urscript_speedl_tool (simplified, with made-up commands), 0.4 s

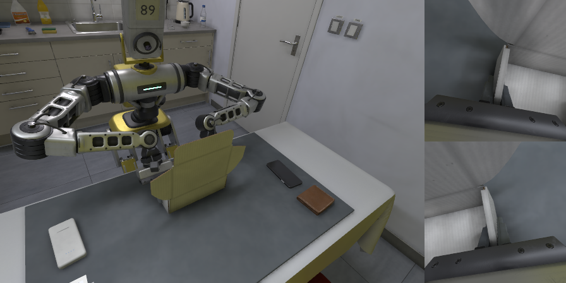R -118 629 514, 28 86 -42, -83 0 -56, 10. L 69 631 640, 27 87 -40, -83 0 -56, 9. Base. Camera 1412, 5 59 80, 100 -8 0

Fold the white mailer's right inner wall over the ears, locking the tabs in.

right: speedl(in_tool([-0.006, -0.001, 0.010, 0.00, 0.00, 0.00]), a=5)
right: rq_move(237)
left: speedl(in_tool([0.000, 0.000, 0.000, 0.00, 0.00, 0.00]), a=5)
left: rq_move(238)
set_base([0.000, 0.000, 0.000])
